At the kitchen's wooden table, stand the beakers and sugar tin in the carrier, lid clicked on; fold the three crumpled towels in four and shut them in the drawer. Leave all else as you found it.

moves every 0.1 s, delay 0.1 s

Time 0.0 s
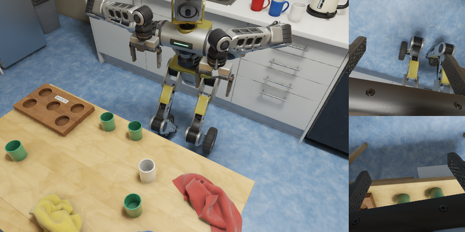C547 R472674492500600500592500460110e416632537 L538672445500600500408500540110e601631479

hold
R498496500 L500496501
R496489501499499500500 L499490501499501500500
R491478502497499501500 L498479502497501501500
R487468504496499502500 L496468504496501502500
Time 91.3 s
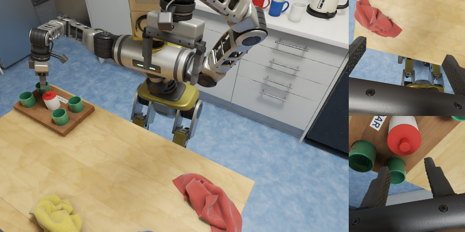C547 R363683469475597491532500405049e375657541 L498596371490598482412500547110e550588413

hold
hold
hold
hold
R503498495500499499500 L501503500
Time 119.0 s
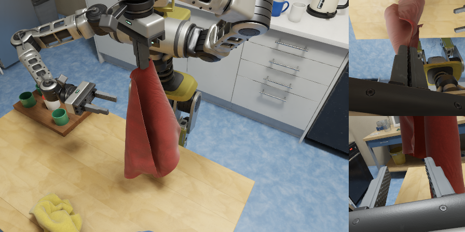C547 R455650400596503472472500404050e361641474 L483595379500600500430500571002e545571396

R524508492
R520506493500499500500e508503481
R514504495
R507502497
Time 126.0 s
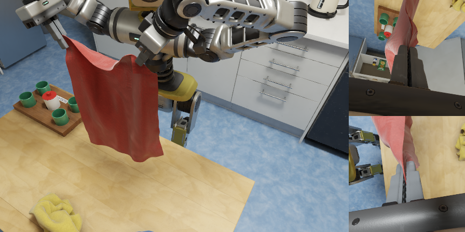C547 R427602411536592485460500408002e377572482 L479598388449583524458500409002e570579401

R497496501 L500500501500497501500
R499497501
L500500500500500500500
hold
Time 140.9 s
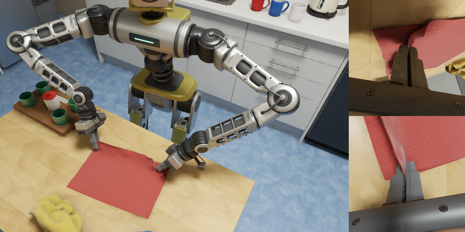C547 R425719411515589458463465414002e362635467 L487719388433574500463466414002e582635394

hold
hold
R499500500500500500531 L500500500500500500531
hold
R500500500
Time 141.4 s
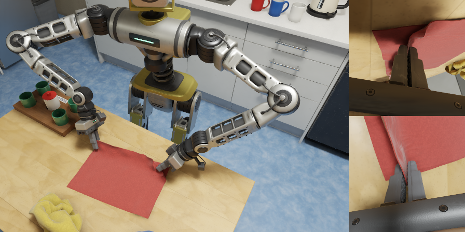C547 R425719412516589458463466414033e361635467 L487719387433574500463466414032e582635394

hold
hold
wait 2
R502499505 L504499503
R504498510 L507497507
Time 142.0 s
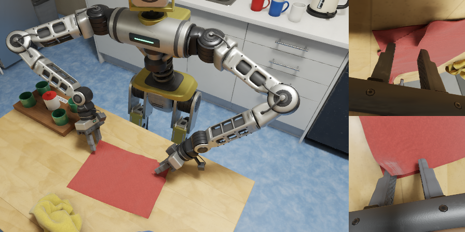C547 R425719412516589458463466414033e361635467 L487719387433574500463466414033e582635394

R504497513e498507510 L509495509
R503495513501500501500e497506511 L510493507
R501491511502500500500 L510490505
R499487509502500499500 L510487503
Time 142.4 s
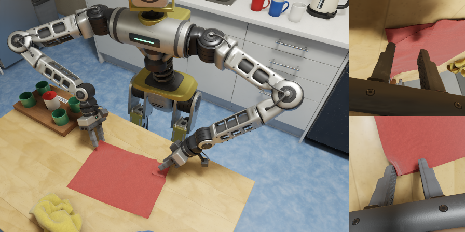C547 R426717417515590459463467413033e360637471 L492716391433574500463466414033e588632398

R498483507503500499500 L509484500
R496482506503500499500 L509483498
R496482504503500499500 L508484498
R496483503503500499500 L507485498
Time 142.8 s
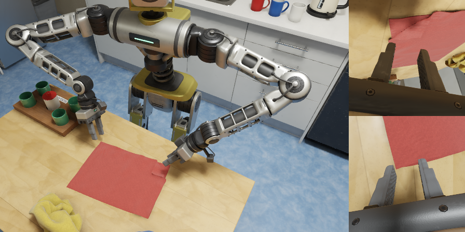C547 R425711420517591462462470412033e359633474 L496710390433574500463466414033e591629403

R496485502503500499500 L506487498
R497488502502500499500 L505490499
R498493501 L502494499
hold
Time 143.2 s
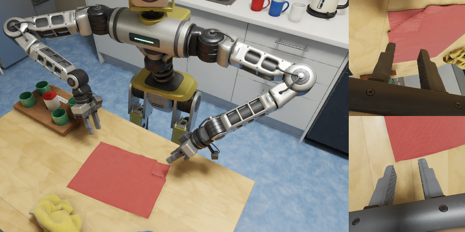C547 R424704421518592465462474411033e358628478 L498704390433574500463466414033e595627408

hold
L500500500
L500500500500500500467
L498501499501499500500
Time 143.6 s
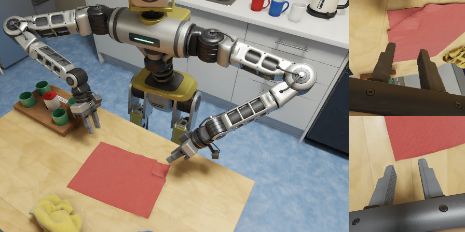C547 R424703421518592465462474411033e357628478 L498704390433574500463466414033e595627408

L495502498502497499500
L493503498503494496500
L492504497504491494500
L490505496505487492500
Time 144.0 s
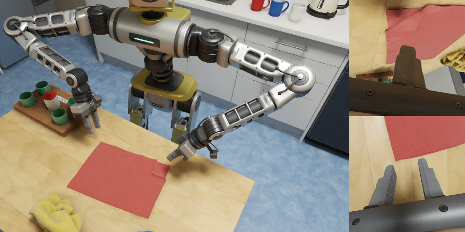C547 R424704421518592465462474411033e357628478 L497704389435576499466469411000e594628405

L488505495505485491500
L487505494506484490500
L487506494507484490500
L487506495506485491500
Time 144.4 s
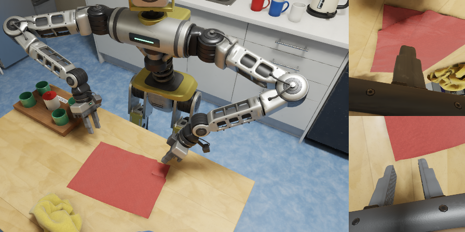C547 R424704421518592465462474411033e357628478 L491707387447584492482480404000e586630396

L486506495506485491500
L486506495506484490500
L487506496507484490500
L487506496507485491500
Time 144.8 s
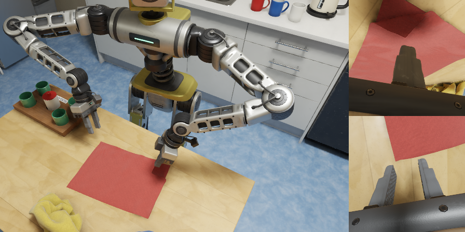C547 R424704421518592465462474411033e357628478 L485709385462592490503490401000e574633386

L487505496506485491500
L488506497506485490500
L489508497506485491500
L491511497505489493500
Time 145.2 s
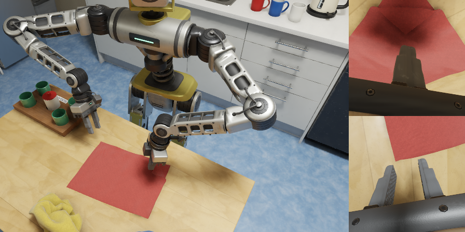C547 R424704421518592465462474411033e357628478 L480712383478597492525498403000e560635379

L493513498503493495500
L495515498501496498500
L497515499
L498512500500500500500
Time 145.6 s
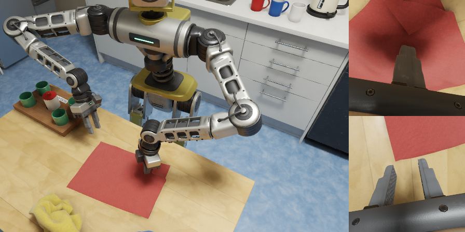C547 R424704421518592465462474411033e357628478 L476719382487599495537500407000e551639377

L499509500
L500506500
hold
hold
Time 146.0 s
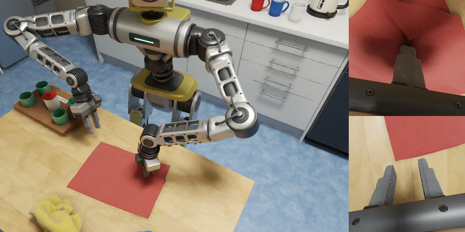C547 R424704421518592465462474411033e357628478 L476722382487599495537500407000e550641377

hold
L502499501
L505499502
L508500503
L509500503
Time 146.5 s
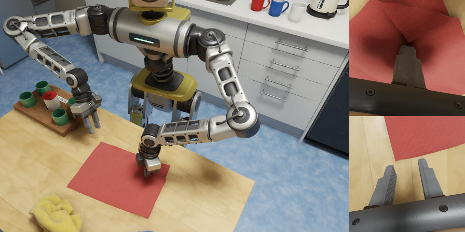C547 R424704421518592465462474411033e357628478 L477722383487599495537500407000e551640378

L509500504
L509500504
L509500504
L509500504
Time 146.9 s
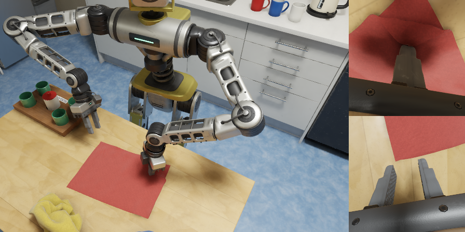C547 R424704421518592465462474411033e357628478 L481722384487599494537500407000e555640379

L509500504
L509500504
L509500504e506497502
L509500504e507496502
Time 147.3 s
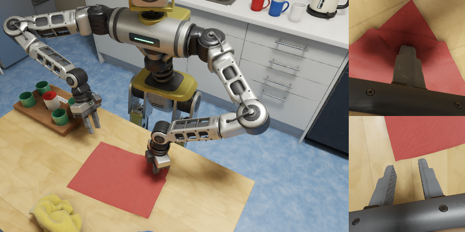C547 R424704421518592465462474411033e357628478 L485722386487599495537500407000e559640380

L508500503
L506500502
L503500501
hold
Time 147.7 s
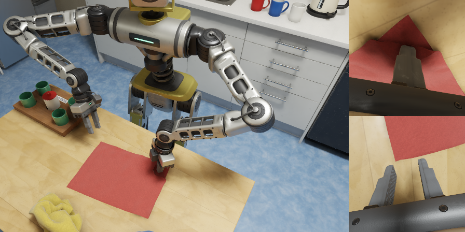C547 R424704421518592465462474411033e357628478 L489722387487599495537500407000e562639381

hold
L500495500500500499500
L500490500
L498487499
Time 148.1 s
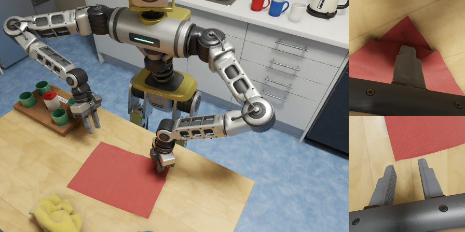C547 R424704421518592465462474411033e357628478 L489720387487599495537500407000e562638381

L497487499501500500533
L494488497
L490489496
L488490495
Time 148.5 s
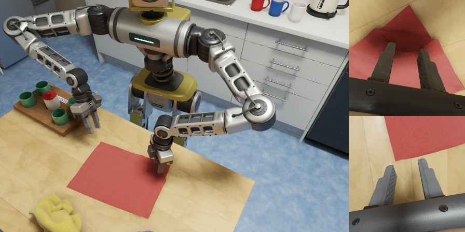C547 R424704421518592465462474411033e357628478 L487715386487599495537500407033e561636380

L487491495
L489493495
L491494496
L495497498
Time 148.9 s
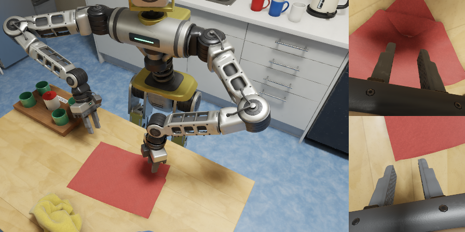C547 R424704421518592465462474411033e357628478 L482711384487599495537500407033e557635378

hold
hold
L500500500500501500489
L500501500500503499500
L500501500500506499500
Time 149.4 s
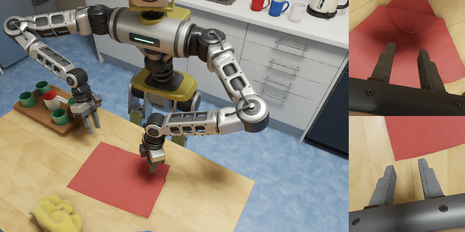C547 R424704421518592465462474411033e357628478 L481711384487599495536500407022e556634378

L500501500499510499500
L501501500499513499500
L501502501500515499500e499496499
L501502501500517499500
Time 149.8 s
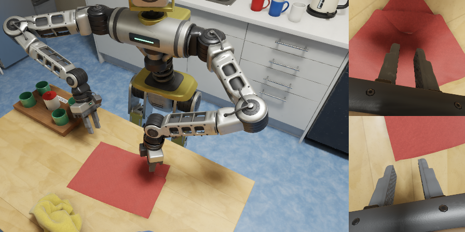C547 R424704421518592465462474411033e357628478 L481711384488599497520499402022e555634378

L501502500500518499500
L501502501500518499500
L501502501499518499500
L501502501499519498500
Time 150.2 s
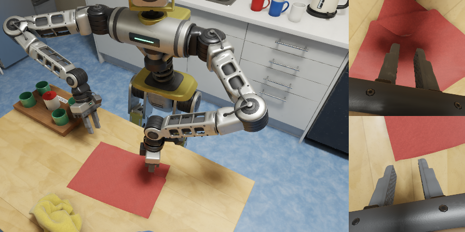C547 R424704421518592465462474411033e357628478 L481712385490599499493499400022e554633377

L501502500500519498500
L501502500500518499500
L502502501499518499500e496494498
L502502501499519498500
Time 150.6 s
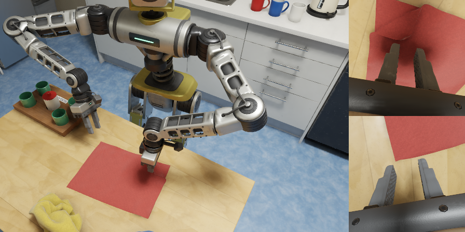C547 R424704421518592465462474411033e357628478 L482713385492600501465498406022e553631377

R500500500 L501502501500519498500
L501502501500518499500
L502503501500518499500
L501503500500518498500
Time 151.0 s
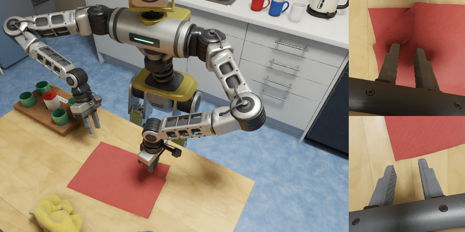C547 R424704421518592465462474411033e357628478 L482714385494600502443498418022e552631376

L501503500499518498500
L501505500499518499500
L501507501499518499500
L501509500499517499500
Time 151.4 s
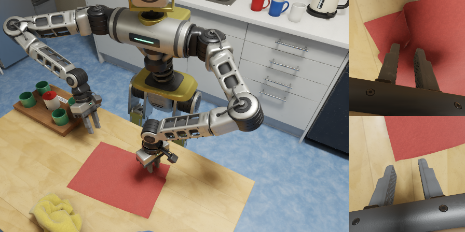C547 R424704421518592465462474411033e357628478 L483715385497600502422499437022e550631376

L500510500498515499500
L500510500498513499500
L500509500499510499500
L500507500499506500500
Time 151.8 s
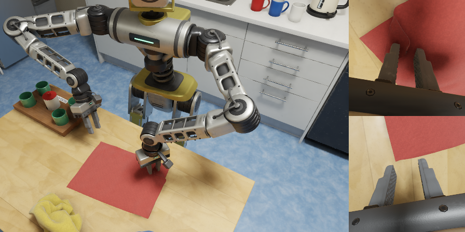C547 R424704421518592465462474411033e357628478 L483720385499600500409500459022e547632375

L500504500500504500500
L500502500
L500501500
hold
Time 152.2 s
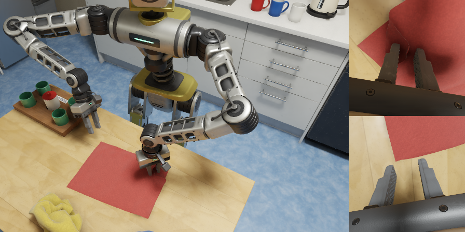C547 R424704421518592465462474411033e357628478 L483722385500600500407500463022e546633375

hold
L500500500500500500478
hold
hold
hold
